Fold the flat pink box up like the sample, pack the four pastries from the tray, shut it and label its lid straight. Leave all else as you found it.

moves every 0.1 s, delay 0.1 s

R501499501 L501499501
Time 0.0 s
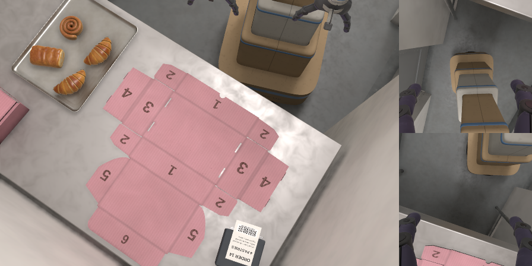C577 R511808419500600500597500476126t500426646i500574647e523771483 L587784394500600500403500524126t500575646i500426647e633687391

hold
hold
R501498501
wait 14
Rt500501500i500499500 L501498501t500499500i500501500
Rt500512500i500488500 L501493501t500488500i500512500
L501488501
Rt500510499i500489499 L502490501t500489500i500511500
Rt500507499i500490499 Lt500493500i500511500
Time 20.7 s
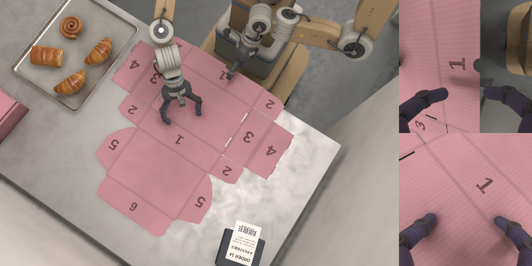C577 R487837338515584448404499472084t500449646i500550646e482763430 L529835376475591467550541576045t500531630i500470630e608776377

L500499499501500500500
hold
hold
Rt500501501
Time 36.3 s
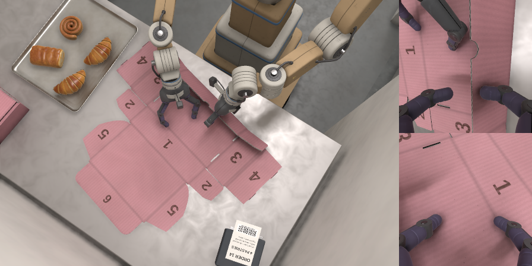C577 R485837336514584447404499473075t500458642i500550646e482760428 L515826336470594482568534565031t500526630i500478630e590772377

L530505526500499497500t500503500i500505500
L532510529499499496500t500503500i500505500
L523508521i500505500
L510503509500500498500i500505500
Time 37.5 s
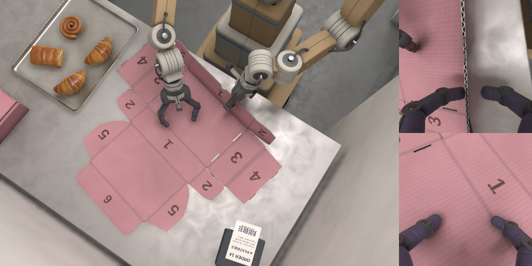C577 R484837334507585448401500486068t500458643i500542646e481758426 L527830346475595482569531565017t500527630i500493631e600778386

R496494499500509499500t500493503i500507500 Lt500484494i500515489
Rt500492503i500509500 Lt500482490i500522482
Lt500487493i500517486
Ri500503500 Lt500485494i500519487
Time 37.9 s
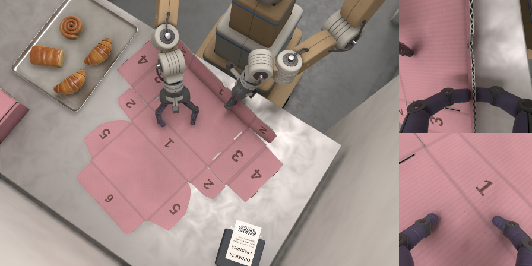C577 R482836334504585447400501494083t500450646i500549647e481758426 L527829347475595481569531565000t500516627i500500625e600778386

Lt500485493i500520486
R500498502 Lt500484492i500521485
R500498502 Li500522483
R500498503
hold
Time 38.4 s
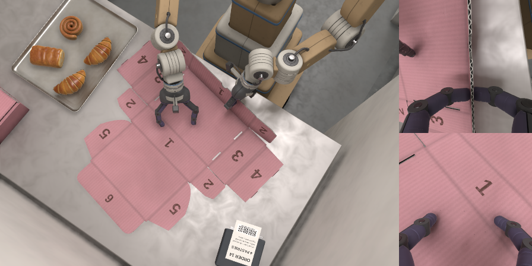C577 R482836334504585447400501494084t500450646i500550647e481758427 L527829347475595481569531565000t500515628i500500628e600778386

hold
R500498501
hold
R502496503500498500500 L501501505500498500500
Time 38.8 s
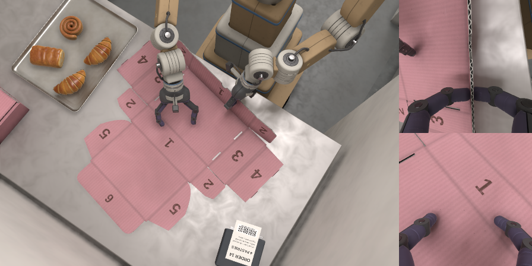C577 R482836334504585447400501494084t500450646i500550647e481758427 L527829347475595481569531565000t500515628i500500628e600778386

R506494507500494501500 L502499512500495500500
R507494510499492501500 L502499518500493500500i500523481
R506496510499492500500 L502499520500492500500
R506498508500492500500 L502499519500492500500
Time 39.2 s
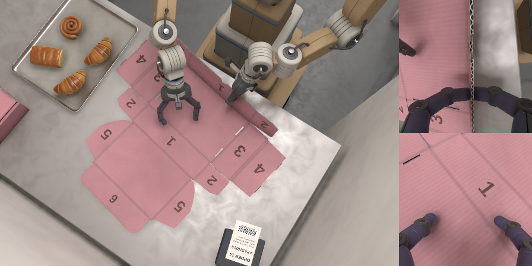C577 R485834337508585447401500484084t500450646i500550647e479762431 L527829353476595479563531571000t500515629i500500628e603779388

R506499507500492500500 L502499518500492499500
R506498507500492500500 L502500517500492499500
R506498508500493500500 L501500518501493500500t500485491i500522481
R504504506500495500500 L501500514501495500500t500492496i500512492
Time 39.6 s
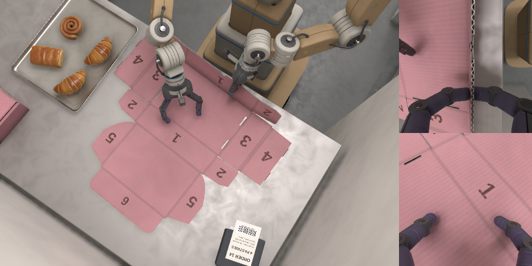C577 R487834339514585449404499473084t500450646i500550647e477763432 L528829359479595476555531578000t500515629i500500629e605779387

R502512504 L501499508500497500500t500501500i500501500
R501511501 Lt500502500i500498500
R500506502 Lt500504499i500496500
R501505503501500500500 Lt500510499i500482500
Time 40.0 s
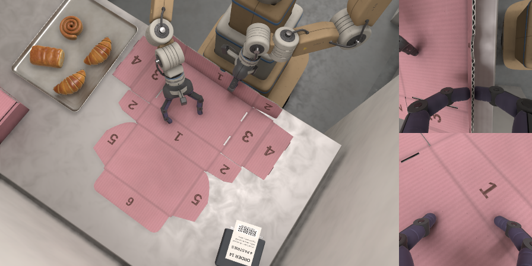C577 R488837339515584448404499471085t500449646i500550646e478761431 L528829362480595476553531579002t500517629i500498629e605779387

Lt500518502i500469500
Lt500514501i500474501
L500499500t500505500i500485501
Rt500501500i500500501 L502497501500499501500
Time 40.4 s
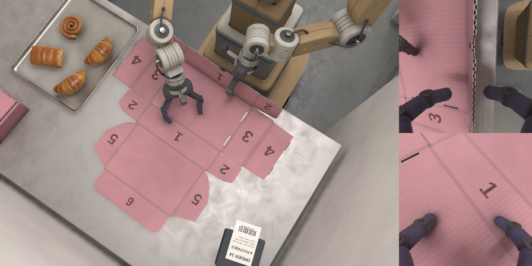C577 R488837339515584448404499471085t500449646i500550646e478761431 L528829361480595476553531579045t500533630i500471630e605779387

L506492501499497503500t500498500
L509489502498496505500
L509489503498496506500
Rt500502501 L509489502498496505500
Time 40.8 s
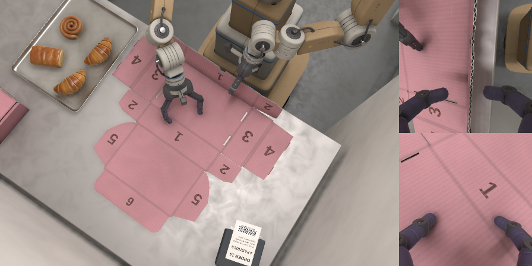C577 R488837339515584448404499471085t500449646i500550646e478761431 L531825362475593473546536581044t500531630i500470630e611779387

L509489503498496505500
L514490500501489506500
L522492495505480508500
L528492492508474509500
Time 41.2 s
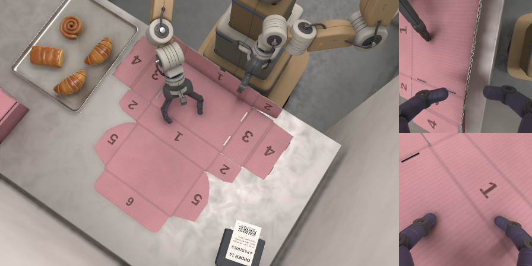C577 R488837339515584449404500471085t500449646i500550646e478761431 L537821361472591470529538588044t500531630i500470630e619779387

L531492491509473509500
Ri500499501 L530493491509473509500
Rt500502500 L529494491509472510500e515501530
L524499493508472509500e513499522
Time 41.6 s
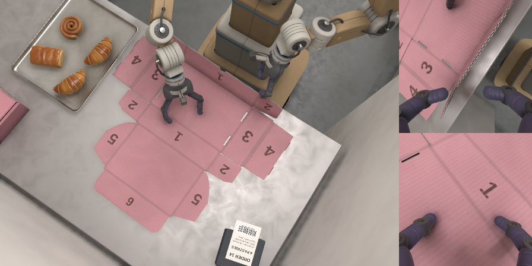C577 R488837339515584449404500471085t500449646i500550646e478761431 L550819357470591472485525596044t500531630i500470630e627780401

L517507495507473508500
L513513496508472508500
L512515498508472508500
L512515498508472508500
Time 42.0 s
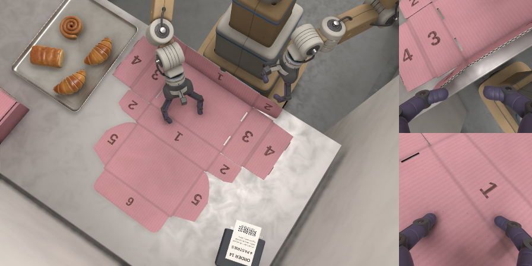C577 R488837339515584448404499471085t500449646i500550646e478761430 L556823356471591471446510584044t500531630i500470630e632779404

L512515498508472508500
Ri500499502 L509511499506479506500
L505504499502490503500
L501500500
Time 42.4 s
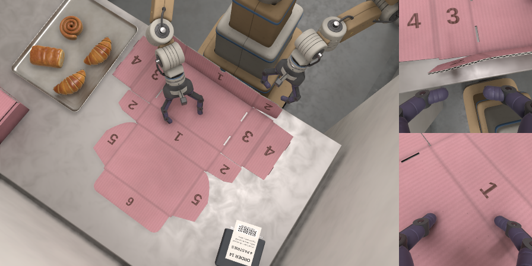C577 R488837339515584448404499471085t500449646i500550647e478761431 L560828355472591470423498564044t500531630i500470630e634779407

R500506502t500503501
Ri500498501
hold
Ri500499500
L497506493
